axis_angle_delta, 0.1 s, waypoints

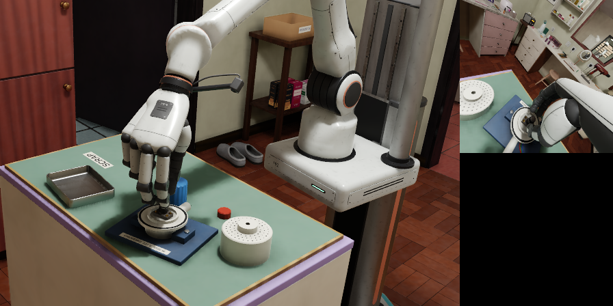R 663 125 107, -1 -1 -100, 85 52 -2, 28, tips 21 42 176, 34 91 178, 9 91 177, -14 57 94, -31 56 85. Base. Camera 1233 981 671, -59 -69 -42, -78 62 8

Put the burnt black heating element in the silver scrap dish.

position: 0.0 0.0 -1.2; rotation: 0.30 -0.51 0.81 1.1; gripper: 2.9; thumb: 0.0 -0.1 0.1; index: 0.0 0.1 0.1; middle: -0.1 0.0 0.1; ring: 0.0 0.0 0.0; little: 0.1 -0.1 0.0
base: 0.0 0.0 0.0
